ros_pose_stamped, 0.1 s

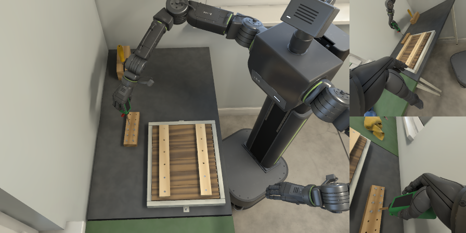R 620 -306 986, 7 -10 -99, 91 41 2, 37, tips 7 3 104, 19 50 107, 2 53 109, -13 54 104, -29 46 93. L 332 341 1018, 0 0 -100, -50 87 0, 81, tips 13 10 103, 18 -89 104, 3 -90 105, -11 -90 102, -24 -88 86. Base. Camera 808 406 1993, -28 -46 -84, -85 53 0
right_pose: {position: {x: 0.6205, y: -0.3059, z: 0.9860}, orientation: {x: 0.541, y: 0.839, z: -0.024, w: 0.059}}
right_gripper: {position: 0.0365}
right_thumb: {thumb_x: 0.0072, thumb_y: 0.0026, thumb_z: 0.1038}
right_index: {index_x: 0.0193, index_y: 0.0504, index_z: 0.1073}
right_middle: {middle_x: 0.0021, middle_y: 0.0530, middle_z: 0.1086}
right_ring: {ring_x: -0.0128, ring_y: 0.0540, ring_z: 0.1038}
right_little: {little_x: -0.0290, little_y: 0.0463, little_z: 0.0931}
left_pose: {position: {x: 0.3318, y: 0.3414, z: 1.0177}, orientation: {x: 0.258, y: -0.966, z: 0.002, w: 0.000}}
left_gripper: {position: 0.0806}
left_thumb: {thumb_x: 0.0127, thumb_y: 0.0104, thumb_z: 0.1033}
left_index: {index_x: 0.0177, index_y: -0.0891, index_z: 0.1042}
left_middle: {middle_x: 0.0033, middle_y: -0.0895, middle_z: 0.1052}
left_ring: {ring_x: -0.0105, ring_y: -0.0901, ring_z: 0.1021}
left_little: {little_x: -0.0237, little_y: -0.0879, little_z: 0.0857}
base: {forward: 0.0000, left: 0.0000, turn_left: 0.000}

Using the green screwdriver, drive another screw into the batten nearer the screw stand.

right_pose: {position: {x: 0.6209, y: -0.3057, z: 0.9874}, orientation: {x: 0.540, y: 0.838, z: -0.035, w: 0.070}}
right_gripper: {position: 0.0217}
right_thumb: {thumb_x: -0.0018, thumb_y: 0.0224, thumb_z: 0.1000}
right_index: {index_x: 0.0175, index_y: 0.0413, index_z: 0.1049}
right_middle: {middle_x: 0.0028, middle_y: 0.0459, middle_z: 0.1062}
right_ring: {ring_x: -0.0111, ring_y: 0.0451, ring_z: 0.1008}
right_little: {little_x: -0.0228, little_y: 0.0437, little_z: 0.0925}
left_pose: {position: {x: 0.3317, y: 0.3413, z: 1.0177}, orientation: {x: 0.258, y: -0.966, z: 0.002, w: 0.000}}
base: {forward: 0.0000, left: 0.0002, turn_left: 0.000}
